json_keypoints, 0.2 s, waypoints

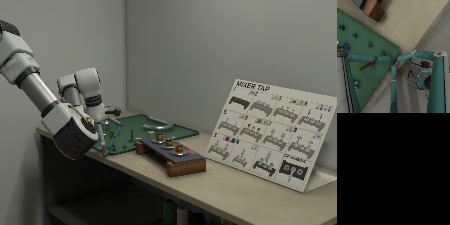R 366 -384 -9, 21 -11 -97, -85 48 -23, 20, tips 0 -16 167, 14 8 168, -14 8 168. Base. Camera -1182 -1190 571, 91 34 -24, 35 -94 1
{"arm": {"points": [341.6, -370.1, 108.0, 383.2, -393.3, -3.9, 349.3, -374.2, -13.3], "thumb": [0.0, -15.8, 167.4], "index": [14.4, 8.5, 168.2], "middle": [-14.4, 8.5, 168.2]}, "base": [0.0, 0.0, 0.000]}

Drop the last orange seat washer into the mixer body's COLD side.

{"arm": {"points": [341.3, -372.1, 109.6, 381.7, -394.2, -2.9, 349.0, -376.2, -11.6], "thumb": [0.0, -16.0, 168.0], "index": [13.7, 7.9, 167.9], "middle": [-13.9, 8.0, 168.0]}, "base": [0.1, -0.1, 0.000]}
